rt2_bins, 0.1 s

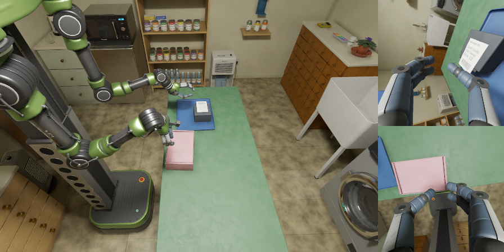R 491 -84 1107, 24 0 -97, -8 -100 -2, 22, tips 0 -20 146, 12 18 146, -12 19 146. L 606 355 1058, 95 9 -31, -29 -17 -94, 24, tips 0 21 146, 12 -20 146, -12 -20 146. Base. Camera 577 -684 1870, 1 67 -74, 100 -2 -1

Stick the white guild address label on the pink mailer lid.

0 128 127 130 129 128 125 211 128 128 128 128 128 128 128 128 128 127 131 129 133 127 126 205 128 128 128 128 128 128 128 128 128 128 128 128
